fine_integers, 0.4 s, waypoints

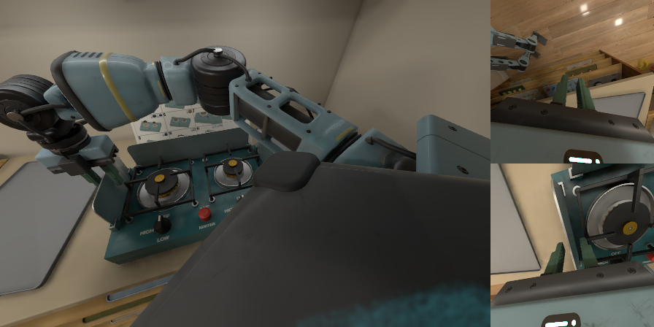R 573 -65 141, 0 -1 -100, -60 -80 0, 30. L 370 329 222, 0 0 -100, 92 38 0, 18. Base. Head -54 46. Camera 143 -65 472, 41 -56 -72, -80 -59 0
57309,-6465,14136,29746,-9971,76,3016,36963,32861,22213,17422,26124,17,1764,0,0,0,-9346,8036

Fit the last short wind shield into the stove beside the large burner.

56785,-7033,20648,29748,-9971,82,7016,36962,32861,22214,17422,26124,17,1764,6,5,-3,-9346,8036
